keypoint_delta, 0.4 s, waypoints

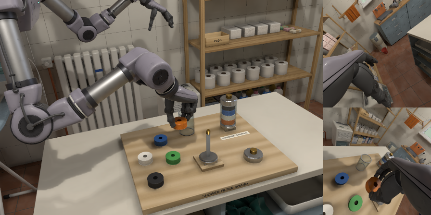R 22 434 736, -1 100 0, 69 0 72, 41, tips 15 18 124, 23 74 125, 5 73 125, -12 42 56, -28 40 52. L -28 298 1461, 0 100 0, -96 0 -28, 96, tips 15 12 123, 26 -105 124, 5 -106 125, -16 -106 122, -40 -102 103. Base. Camera 593, -4 47 88, 100 8 0

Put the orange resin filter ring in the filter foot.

R572480460504501518497500481t502518497i499491498m500492498r500500501l500500501 L500500500 B500500500
